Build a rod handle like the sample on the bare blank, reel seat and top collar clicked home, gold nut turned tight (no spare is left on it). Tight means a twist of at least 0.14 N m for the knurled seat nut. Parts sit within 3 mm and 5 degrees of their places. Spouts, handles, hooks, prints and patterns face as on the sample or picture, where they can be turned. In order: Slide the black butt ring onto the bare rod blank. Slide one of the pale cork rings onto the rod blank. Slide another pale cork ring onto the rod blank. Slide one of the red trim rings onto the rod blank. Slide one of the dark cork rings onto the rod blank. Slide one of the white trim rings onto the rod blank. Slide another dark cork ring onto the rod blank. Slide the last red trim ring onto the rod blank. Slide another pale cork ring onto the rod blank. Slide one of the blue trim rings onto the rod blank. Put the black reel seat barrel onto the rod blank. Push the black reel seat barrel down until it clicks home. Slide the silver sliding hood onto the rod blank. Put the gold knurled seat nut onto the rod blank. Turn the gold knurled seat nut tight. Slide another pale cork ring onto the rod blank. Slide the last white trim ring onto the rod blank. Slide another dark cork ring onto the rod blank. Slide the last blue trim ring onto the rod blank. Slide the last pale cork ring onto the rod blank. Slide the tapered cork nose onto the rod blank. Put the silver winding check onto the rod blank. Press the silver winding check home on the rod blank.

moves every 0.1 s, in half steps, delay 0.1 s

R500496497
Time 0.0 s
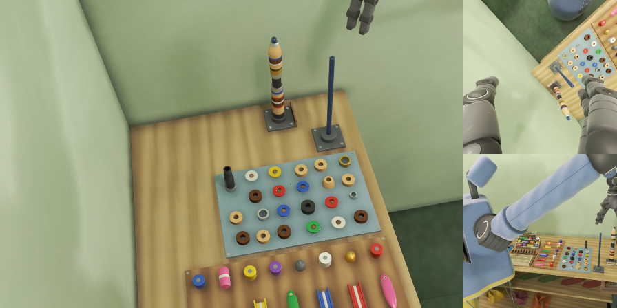C552 R557706502500600500438500422152t500408677i515590678m485590678e665602496

B499500503
B497501512
B495502524
B492503536
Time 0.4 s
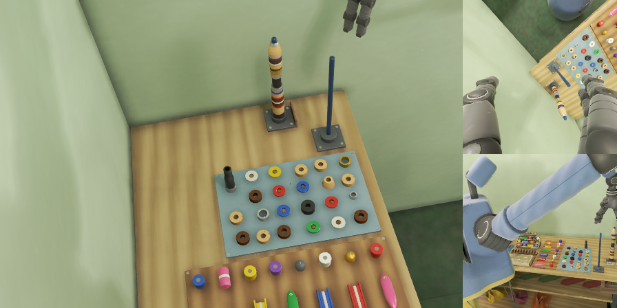C552 R553706499500600499440499420152t500408677i515590678m485590678e663602496

B490503547
B488504557
B486504565
B484505570
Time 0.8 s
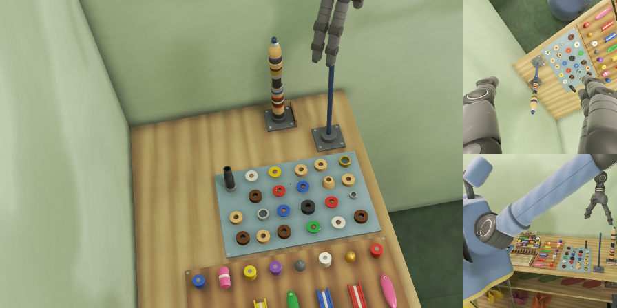C552 R527706475500600500455500411152t500408677i515590678m485590678e635602490

B483505575
B483505577
B483505578
B483505575
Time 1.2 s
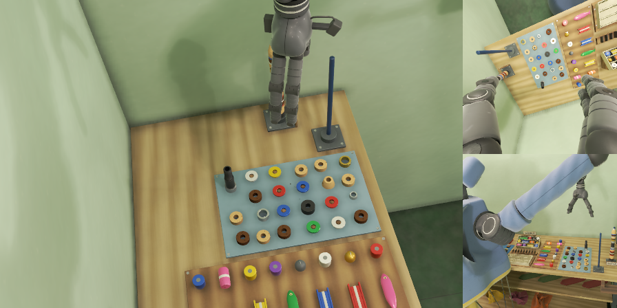C552 R504706442500600500474500404152t500408677i515590678m485590678e610602481

B484505572
B486505566
B487504558
B489503549
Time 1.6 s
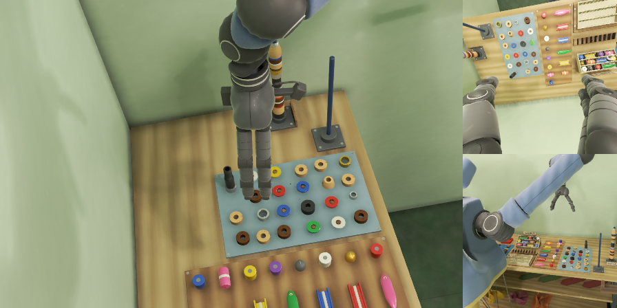C552 R485706400500600500496500400152t500408677i515590678m485590678e577602459

B492503538
B494502527
B497501515
R503498498
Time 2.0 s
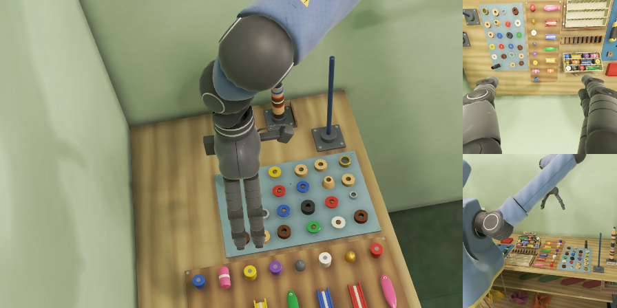C552 R481706384500600500505500400152t500408677i515590678m485590678e568602451

hold
hold
hold
hold
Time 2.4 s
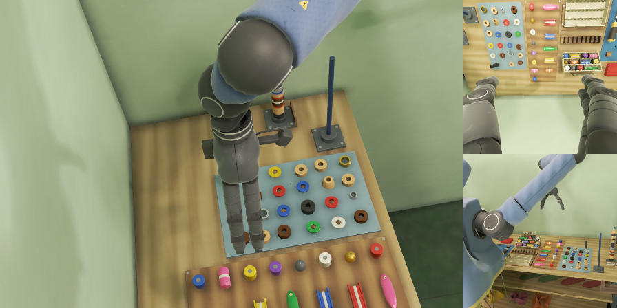C552 R481706383500600500505500400152t500408677i515590678m485590678e567602450

R503502498
R502514499e496520501
R502530499e496538501
R503544498e496548501
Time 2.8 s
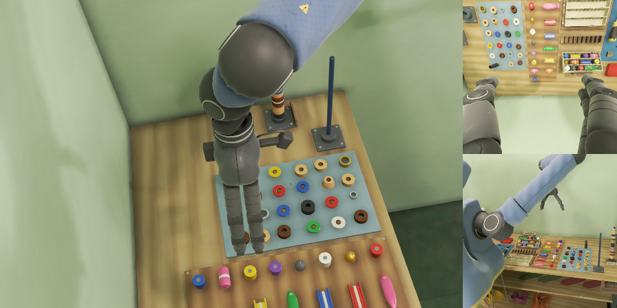C552 R481710383500600500505500400152t500408677i515590678m485590678e566605450

R503548498e495550504
R503540498e497546502
R503536498e497546502
R503534498e497544500
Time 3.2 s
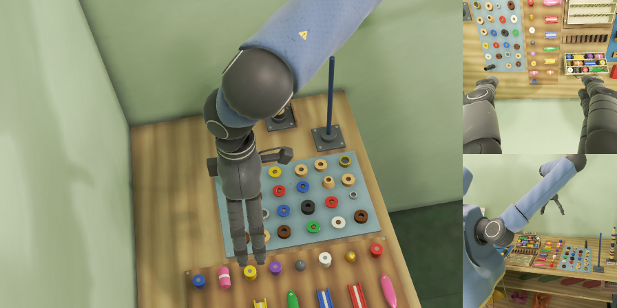C552 R481719383500600500505500400152t500408677i515590678m485590678e566613451

R503536498e497544500
R502530499e499542498
R502516499e500532500
hold
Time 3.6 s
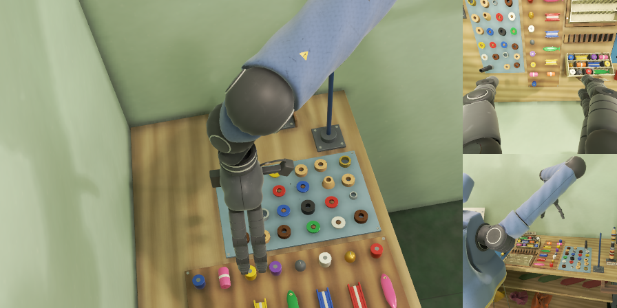C552 R481727383500600500505500400152t500408677i515590678m485590678e567623450

hold
hold
hold
R503502500t500501500i500499500m500499500
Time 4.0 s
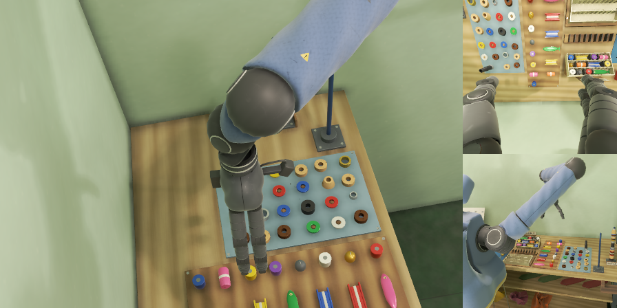C552 R481726383500600500505500400152t500408677i515590678m485590678e567622450

R510512510501506504500t500509500i500491500m500491500
R519524524500512510500t500512500i500488500m500488500
R531540542500518516500t500511500i500489500m500489500
R539554556500522520500t500509499i500490499m500490499e555538576
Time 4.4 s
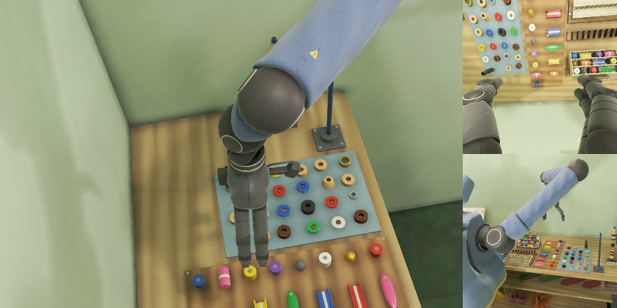C552 R483730387495600500499500400139t500418677i515580679m485580679e569625455

R544562562500526523500t500507500i500489500m500489500e565534573
R547564563501528524500t500506500i500489500m500489500
R547566563501528524500t500506500i500488500m500488500
R545566564501528524500t500507500i500489500m500489500
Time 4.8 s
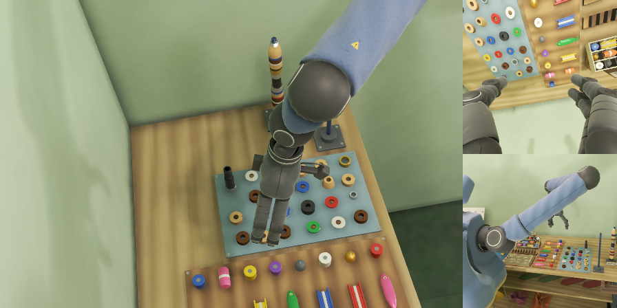C552 R492745401479598503479499402118t500427677i515567678m485567678e583633471

R545566564502528522500t500507500i500489500m500489500
R545566564503528523500t500508500i500488500m500488500e557582570
R545566564501528524500t500508500i500488500m500488500e560592567
R545568564501528524500t500509500i500488500m500488500e558596561
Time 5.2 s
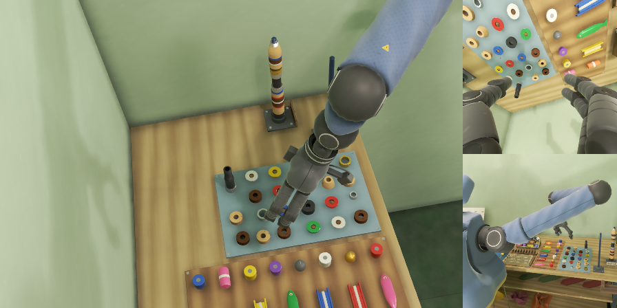C552 R500759416463593510459494409095t500436677i515553678m485553678e595648486

R545568564503528523500t500509500i500488500m500488500e556598555
R544568562503528523500t500509500i500488500m500488500e554600546
R538568552503524520500t500509500i500488500m500488500e548592539
R531564539502520516500t500511500i500495500m500495500e534576527
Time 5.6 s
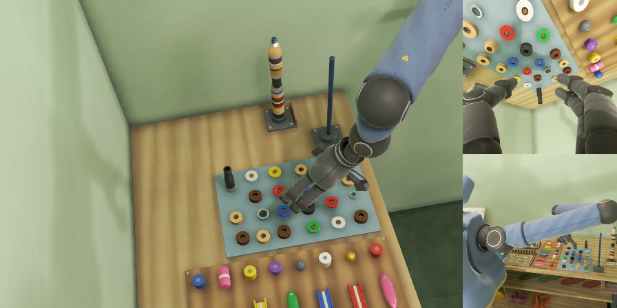C552 R509775430451585519443485419070t500446677i515539678m485539678e608668498

R519552524502512509500t500511500i500494500m500494500e521554517
R507536509t500512500
R503518500t500512500
Rt500510498i500491498m500491498
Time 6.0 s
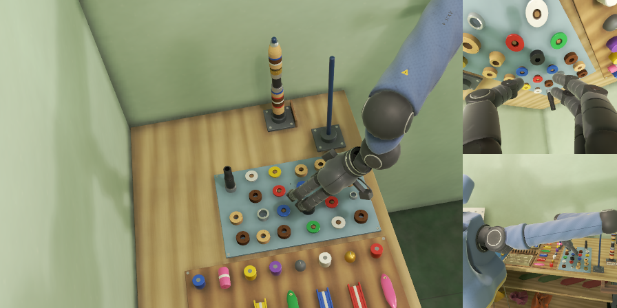C552 R512785435448582523438483423050t500460677i515533678m485533678e611678501

Rt500503500i500500499m500500499
Rt500501500i500501500m500501500
R502496499
Rt500501500
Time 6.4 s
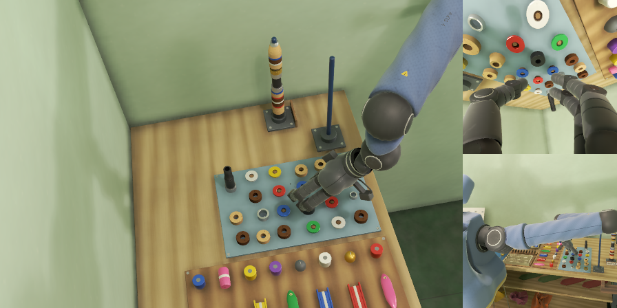C552 R512785435448582523439483423043t500466677i515531678m485531678e611678501

R500494497
R501492494
hold
hold
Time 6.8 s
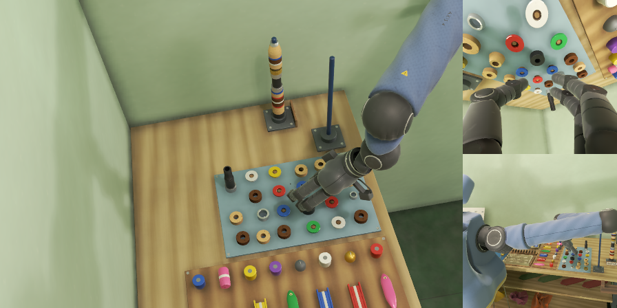C552 R512785435448582523439483423043t500466677i515531678m485531678e611678501

hold
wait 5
R502518496
R503538495
R502544496
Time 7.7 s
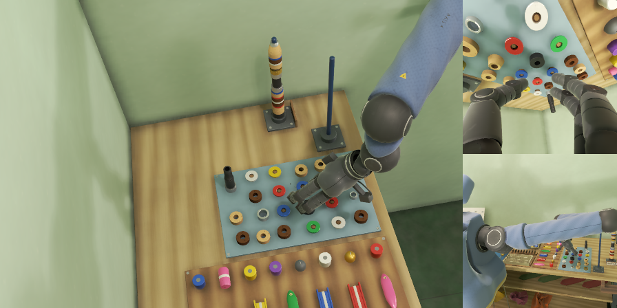C552 R512789434448582523438483423043t500466677i515531678m485531678e609678501

R503542498
R503536498
R503526498
R503514498
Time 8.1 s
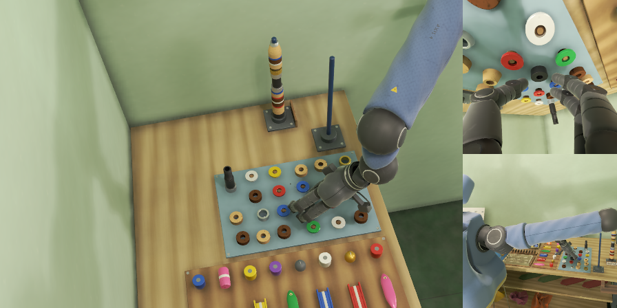C552 R512797434448582523438483423043t500466677i515531678m485531678e606679500

hold
hold
Rt500504500i500496500m500496500
Rt500511500i500490500m500490500
Rt500503500i500498500m500498500
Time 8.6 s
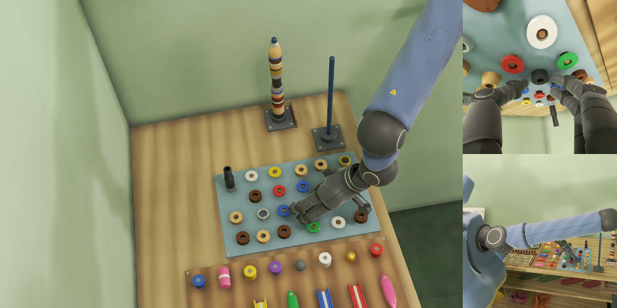C552 R512798434448582524439483423035t500470676i515528678m485528678e605679500

Rt500506499i500495499m500495499
Rt500509497i500492498m500493498
Rm500491498
Rt500506498i500493498m500495499
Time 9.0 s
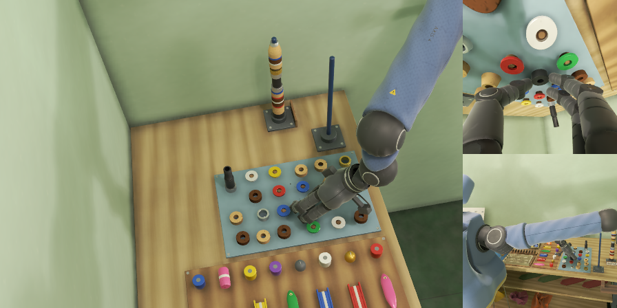C552 R512798434448582523439483423025t500476676i515525678m485522677e605679500

Rt500502500i500495499m500500501
Rt500501500m500503501
hold
Rt500503499m500501500
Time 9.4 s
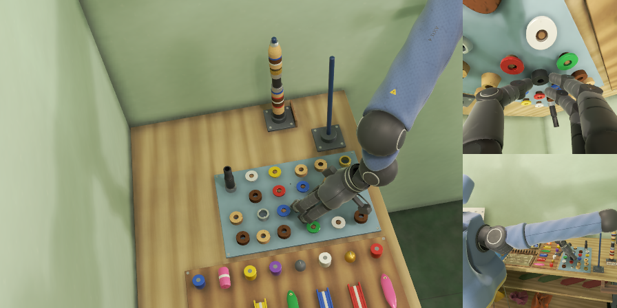C552 R512798434448582523439483423025t500475676i515525678m485521677e606680500

R500494497
R502476499
R503452500501502502500e525506509
R508428514500510500500
R512410531500518500500i500494499m500499500
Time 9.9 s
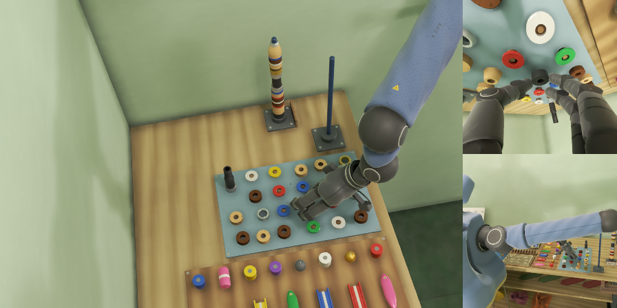C552 R512794434448582523438482423025t500475676i515525678m485521677e608679501

R516402543500524500500t500504499m500498500
R519404546502526499500t500505498i500493498
R515424539502522499500t500506498i500492498m500497499e518488501
R511442530503518500500t500507498i500491497m500497499
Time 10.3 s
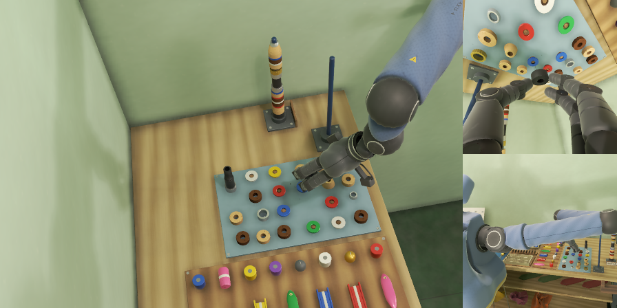C552 R516772444452582531426482435024t500476676i515525678m485520677e617676502

R509452524503514500500t500508498i500490497m500497499e509474495
R509452521502514499500e511452491
R511448524502514499500t500506499i500491498e516440488
R512442529502516499500t500503499i500493498m500502500e524438489
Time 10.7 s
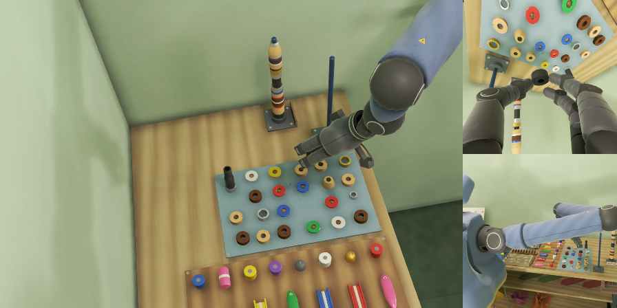C552 R517764449455582536421482442022t500477676i515525678m485517676e618670501

R513438530502518499500t500502500i500494498m500503501e526436487
R514432534502520499500e526432482
R515418542501522502500e538410470
R516408546501524502500e544384455
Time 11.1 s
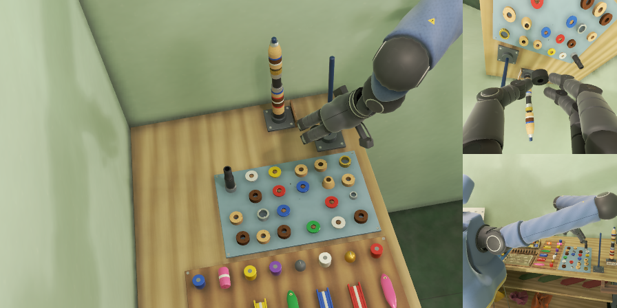C552 R520751457461582541414483452024t500475677i515525678m485519677e623654497

R519406546502526499500i500495499e544382450
R519408546502526499500e541408455
R518414549500524500500e543414451
R520418551500524500500t500505499i500494499e538426455
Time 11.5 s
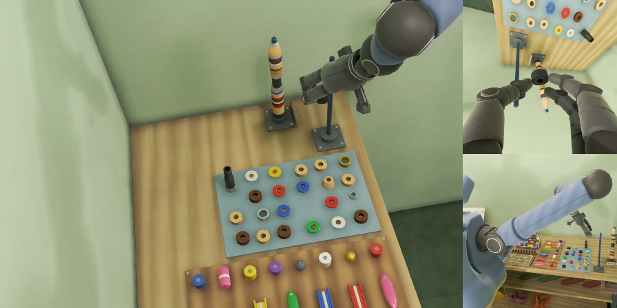C552 R524732467469582548407482469025t500475677i515525678m485519677e632630487

R523430558500526500500t500505498m500499500e533426448
R526450569502528499500e527414431
R523470561502522499500i500493498e515422432
R517490540500514500500t500505499i500492498e504448451
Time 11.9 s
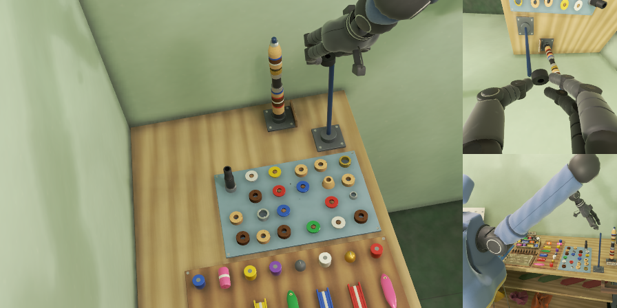C552 R529717483480582554402483490024t500476676i515525679m485519677e641607470

R510498523501508502500t500506498i500491497m500499499e500474477
R506500508t500507498i500490497m500498499e498496497
Rt500506498
Rt500503499i500493498m500502501
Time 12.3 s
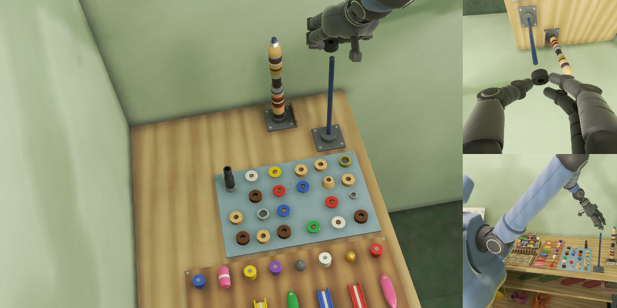C552 R530717488482582555402482495023t500476676i515525679m485518676e641603466

Rm500502501
hold
hold
R503496495
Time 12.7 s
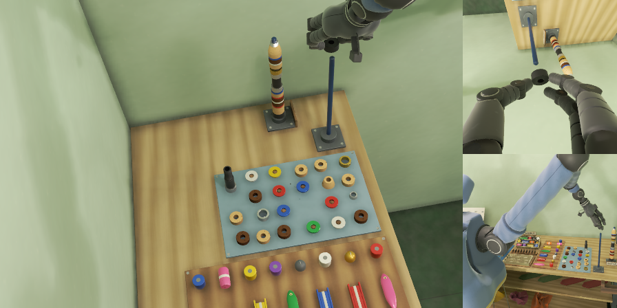C552 R530717487482582555402482495024t500476676i515525679m485519677e641603466

hold
hold
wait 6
R504512499
R506526501
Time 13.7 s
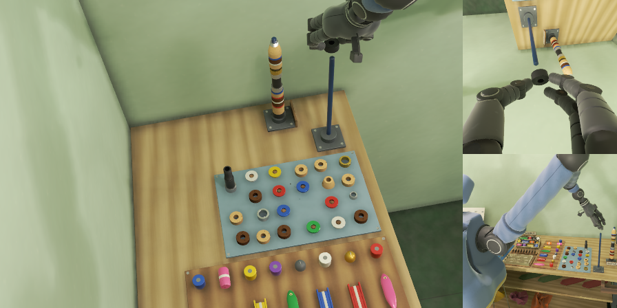C552 R531717487482582555402482495024t500476676i515525679m485519677e641603466

R504532502
R504528502
R504524499
R503520498
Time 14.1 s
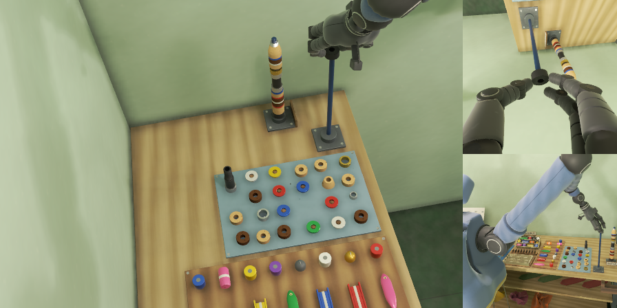C552 R531724488482582555402482495024t500476676i515525679m485519677e639606468

R502530496
R502544496
R502560499
R502570499e467534526
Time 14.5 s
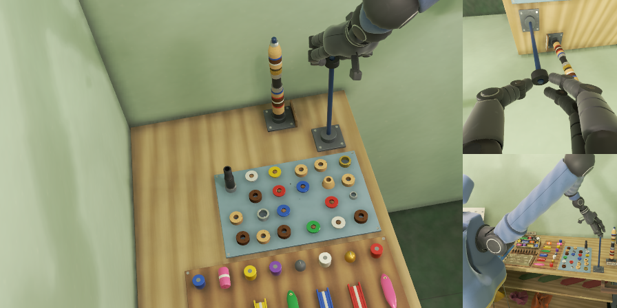C552 R531731488482582555402482495024t500476676i515525679m485519677e636609471

R503572498e464536526
R503572498e464540528
R503574498e464544528
R503574498
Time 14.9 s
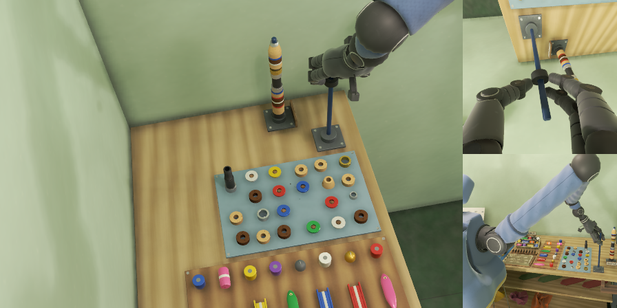C552 R531748488482582555402482495024t500475676i515525678m485519677e627615476

R503572498
R503572498i500493498
R503574498t500505499i500492498m500499500
R503572498t500506498i500491497m500498499e463550524
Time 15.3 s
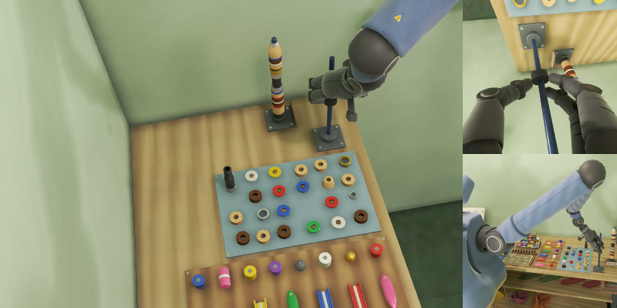C552 R531764488482582555402482495024t500475676i515525678m485519677e619625481

R503574498t500507498e462552522
R503572498t500508498i500490497m500497499e465554523
R503572498t500509497i500489496e467558523
R502568499e470556521
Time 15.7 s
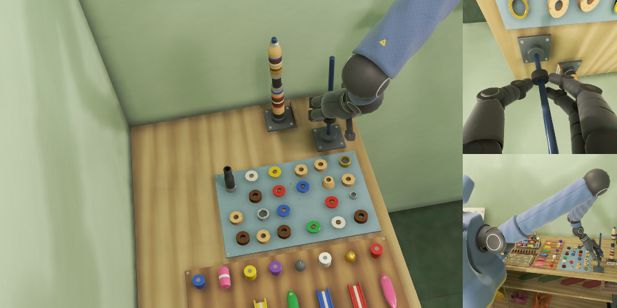C552 R531781488483582555402482495022t500476676i515525678m485517676e610634485

R502552499
R503534498t500506499i500491498
R503514498t500502500i500497500
Rt500499500i500501500m500501500
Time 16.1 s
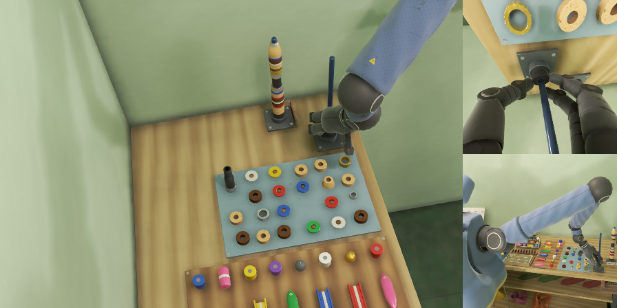C552 R531794488482582555402482495021t500477676i515526678m485516676e604643487

Rt500497500i500502500m500503500
Rt500496499i500503499m500504500
Rt500495500i500504500m500505500
Rt500495500i500504500m500509501
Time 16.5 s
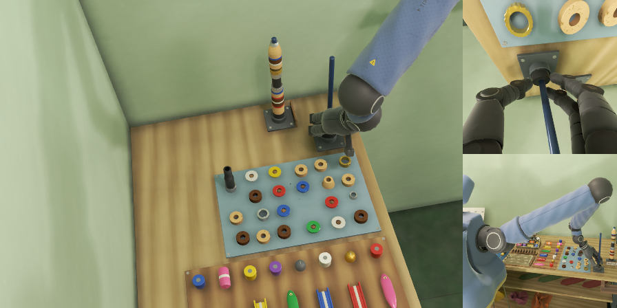C552 R531794488482582555402482495027t500474676i515529678m485518676e604644487

Ri500501500m500509502
Ri500499500m500507502
Rm500504501
Rm500502500
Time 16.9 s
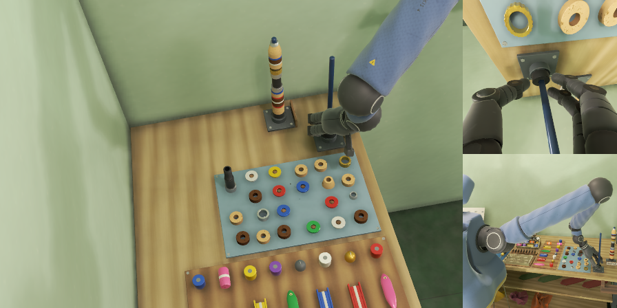C552 R531794488482582555402482495037t500469676i515530678m485528678e604644487

Rm500502500
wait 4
R502496499
hold
hold
R500478497
R500462490
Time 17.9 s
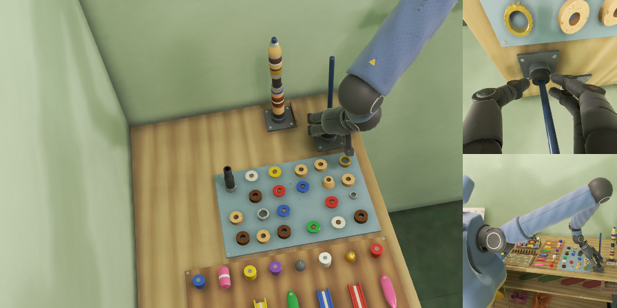C552 R531793488482582555402482495038t500469676i515530678m485529678e605643487

R494462457
R482476425499498498500e440478466
R459488415492490493500
R441494419486482488500
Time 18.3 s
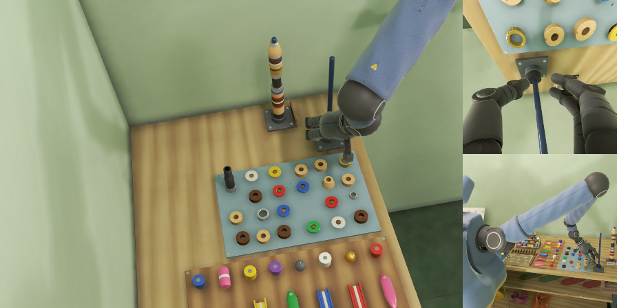C552 R528788477482582554402483493038t500469676i515530678m485529678e599638483

R429494429480478488500
R421492438477476487500
R416492439477476487500
R415492440477476487500
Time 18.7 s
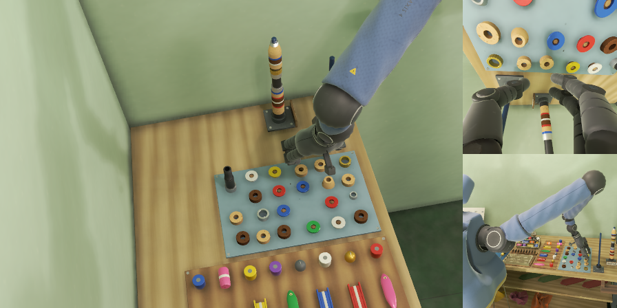C552 R510787460484591537403492477038t500469676i515530678m485529678e589637477

R413492438479476486500
R413492438477476487500e452504474
R415492440477476487500
R415490440479476489500
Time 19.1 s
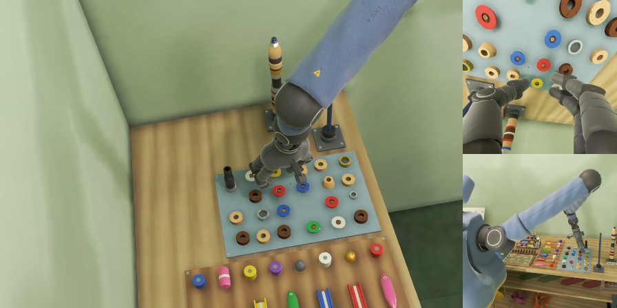C552 R494787448488597522407497464038t500469676i515530678m485529678e581636472

R415492440479476489500
R416494441479476489500
R426504448479478489500
R439516459483482491500
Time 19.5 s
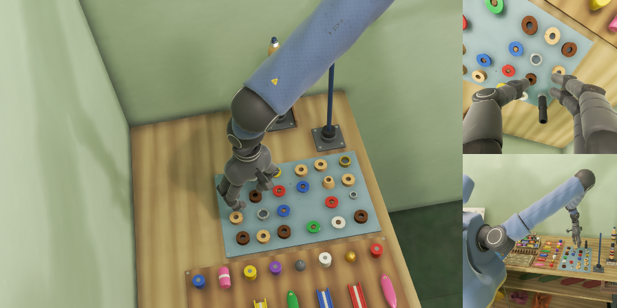C552 R476786435496600506415500448038t500469676i515530678m485529678e567638463

R463524476489488496500
R484522487
R498512497
R502502499
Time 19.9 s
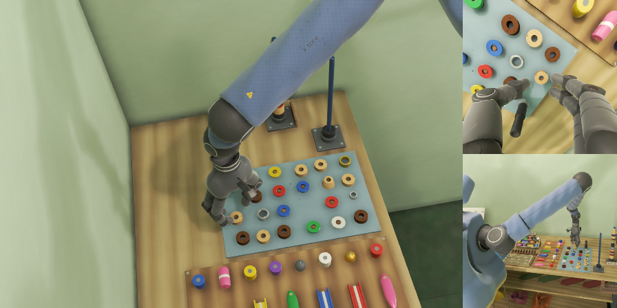C552 R469792429500600499419499442038t500469676i515530678m485529678e558642458

hold
hold
hold
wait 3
R503508498
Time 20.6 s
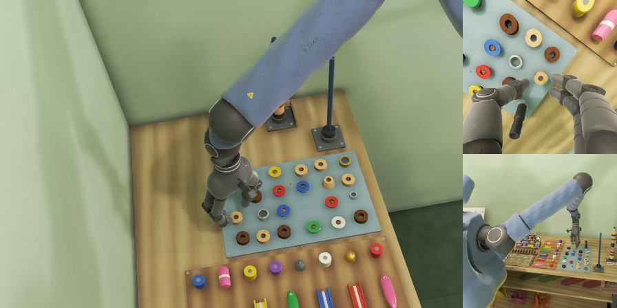C552 R469792430499600499419499442038t500469676i515530678m485529678e558643458

R503520498
R502528499
R502526499
R503520498
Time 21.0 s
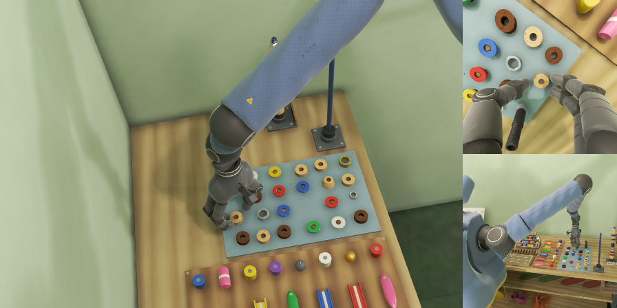C552 R469798430499600499419499442038t500469676i515530678m485529678e556646458

R503516498
hold
hold
Rt500503501i500496500m500496500
